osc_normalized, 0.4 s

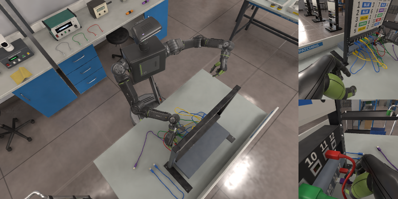R 658 -91 105, 62 14 -77, 22 -98 0, 2, tips 14 34 124, 16 57 126, 6 45 63, -10 43 56, -22 42 51. L 332 422 284, -11 -63 -77, -99 17 1, 14, tips 15 -26 124, 15 -67 126, 7 -44 74, -10 -40 66, -21 -39 60. Base. Camera 859 -321 1322, -46 18 -87, 45 89 -6

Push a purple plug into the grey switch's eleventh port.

[0.022, 0.003, 0.002, 0.000, 0.000, 0.000, 1.00, 0.000, 0.000, 0.000, 0.000, 0.000, 0.000, 0.000, 0.000, 0.000, 0.000, 0.000, 0.000, 0.000, 0.000, 0.000, -0.002, -0.001, 0.001, 0.000, 0.000, 0.000, 0.70, 0.000, 0.000, 0.000, 0.000, 0.000, 0.000, 0.000, 0.000, 0.000, 0.000, 0.000, 0.000, 0.000, 0.000, 0.000, 0.000, 0.000, 0.000]
